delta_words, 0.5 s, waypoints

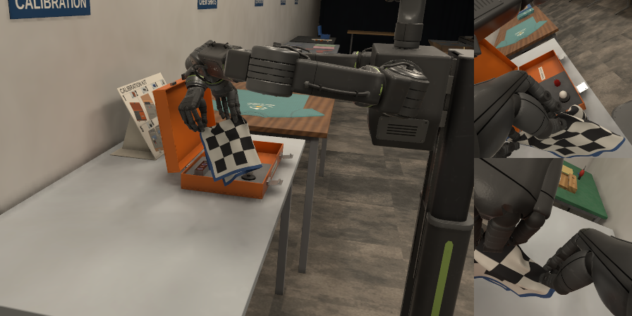R -87 354 1282, 28 96 -7, -47 7 -88, 0, tips 14 27 104, 17 41 105, 4 38 105, -11 38 102, -23 40 92. L 10 313 1258, 29 95 -7, -15 -3 -99, 1, tips 12 -23 104, 20 -36 103, 3 -37 105, -11 -39 102, -23 -40 92. Base. Camera 1402, 1 32 95, 100 -4 0

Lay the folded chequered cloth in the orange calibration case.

R right 1 away 1 tipaway 0t500514496i499490496m500496498l500500500 L right 1 away 1 close 1t502483495i497505497m500503499r500499500 B514351501
